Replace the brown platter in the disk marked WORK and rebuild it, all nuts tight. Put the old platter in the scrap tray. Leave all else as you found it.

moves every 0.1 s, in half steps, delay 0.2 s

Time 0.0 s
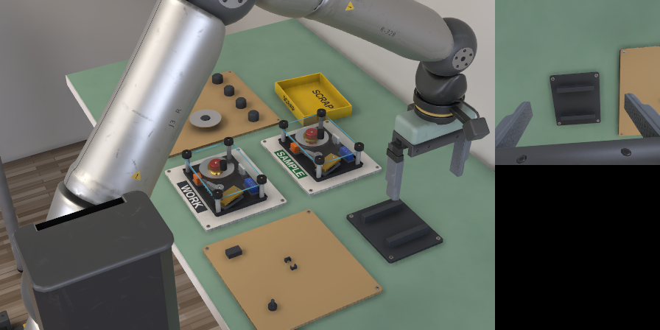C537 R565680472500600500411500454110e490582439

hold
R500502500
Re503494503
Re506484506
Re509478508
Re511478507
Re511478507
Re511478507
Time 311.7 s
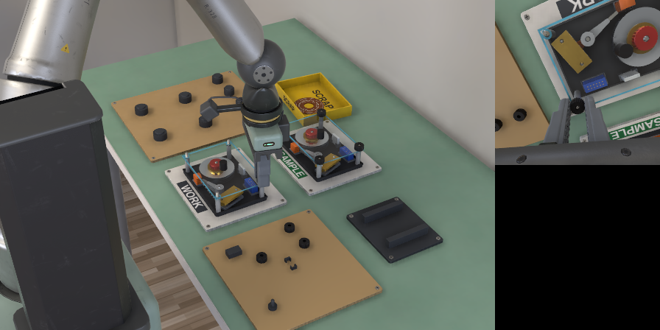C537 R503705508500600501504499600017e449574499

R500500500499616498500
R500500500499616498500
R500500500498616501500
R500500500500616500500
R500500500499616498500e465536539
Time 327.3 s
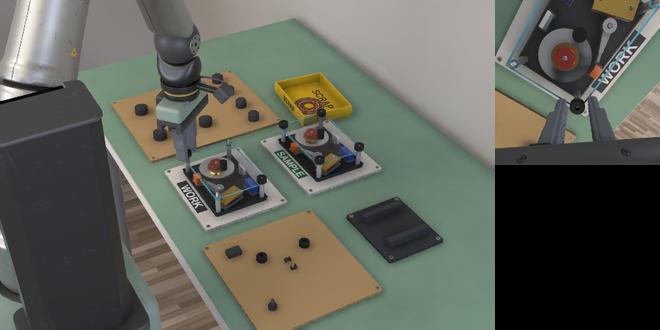C537 R469704527500600500482500402024e449567488

R499500498498384501500
R500500500498386501500
R500500500501394502500e529504486
R500500500501434502500
R500500500500476500500
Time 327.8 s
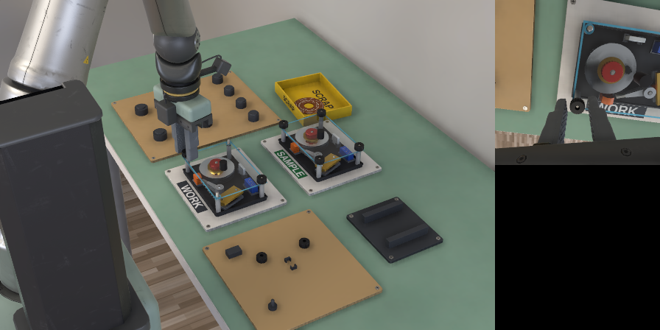C537 R469704527500600500578500437024e458567483

hold
hold
R500500500500512500488
R500502500500528500500
R500502500500564500500
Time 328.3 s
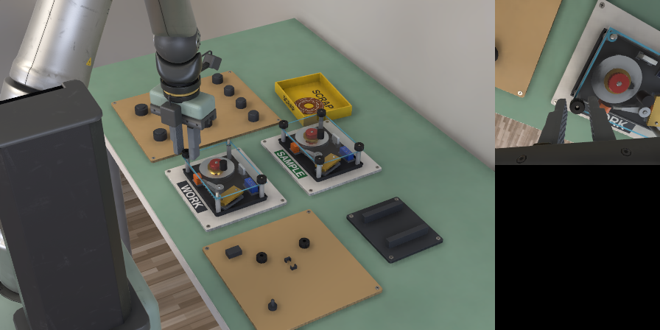C537 R469704527500600500583500444017e458567483

R500502500500598500500
R500502500500614500495
R500502500500620500500
R500502500500620500500
R500502500499620498500
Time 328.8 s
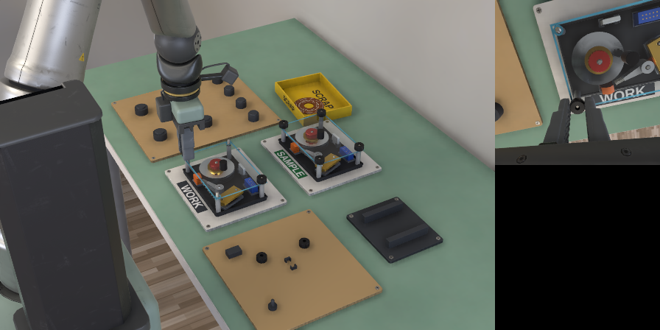C537 R469704527500600500510500401017e452567486

R499502498499618498500
R499500498500618500500
R499500498500618500500e461504522
R499502498500618500500
R499502498500618500500
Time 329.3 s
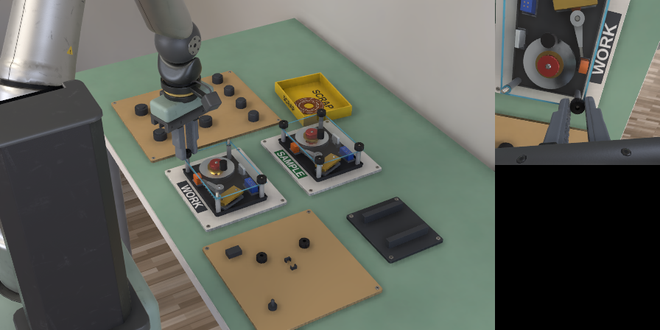C537 R469704528500600500415500448017e443567491

R499502498498620501500
R499500498498618501500
R499500498498618501500
R499500498499618498500
R499500498499618498500
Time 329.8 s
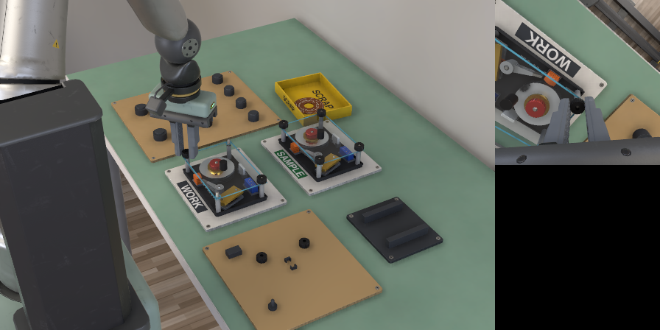C537 R469704528500600500416499555017e433569496

R499500498500618500500
R499500498498618501500
R499500498498616501500e451524525
R499500498500618500500
R499500498499618498500
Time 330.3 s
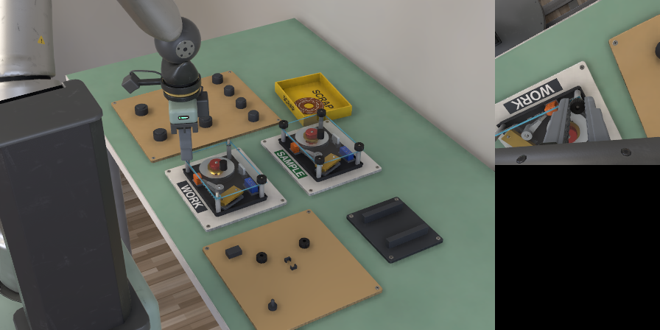C537 R469704528500600500513500599017e421573502

R499500498499616498500
R499500498500618500500
R499500498500618500500
R499500498498618501500
R499500498498618501500
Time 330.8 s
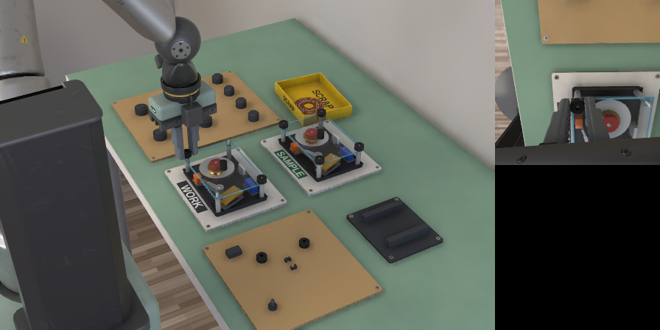C537 R469704528500600501595500531017e409580507

R499500498499618498500e454540522
R499500498499616498500
R499500498498618501500
R499500498498610501500
R499500498499568498500
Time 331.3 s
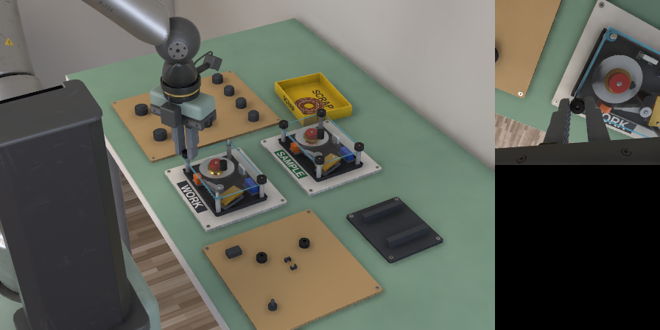C537 R469704528500600500570500428017e399590513

hold
R499500498498504501500
hold
hold
R499500498500488500510
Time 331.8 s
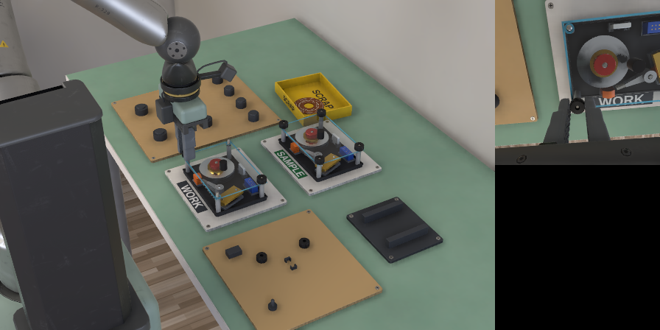C537 R469704528500600500544500410017e397593514

R499500498500472500508
R500500500500438500500e513486494
R501500502500402500500
R500500500500384500500
R502500499500382500500
